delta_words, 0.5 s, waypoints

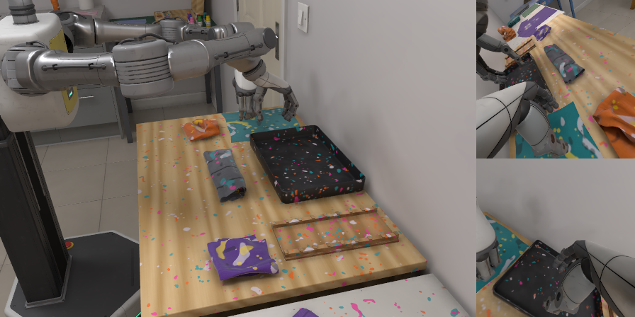R 81 483 1101, -5 100 6, 97 4 23, 59, tips 12 13 134, 25 89 136, 6 89 136, -11 89 131. L -13 528 1268, -9 95 30, -22 -31 93, 65, tips 12 -10 134, 25 -92 135, 7 -91 135, -12 -92 132. Base. Camera 1427, -2 49 87, 100 4 0

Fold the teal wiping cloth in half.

R down 2 away 4 open 4t500498500i500502500m500502500r500502500 L right 2 away 19 tipnear 2 ccw 6 open 4t500502500i500498500m500498500r500498500 B500500500
